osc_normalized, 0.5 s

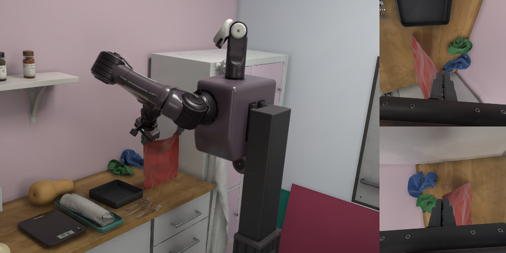R 482 -210 1126, 50 -7 -86, -86 -2 -50, 2. L 479 25 1129, 50 -34 -80, 86 7 51, 2. Base. Camera -764 1255 1708, 60 -75 -27, -77 -64 6

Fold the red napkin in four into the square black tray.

[0.123, 0.008, -0.106, 0.110, 0.006, 0.028, 0.95, 0.127, 0.007, -0.107, 0.000, 0.000, 0.000, 0.95, 0.000, 0.000, 0.000]
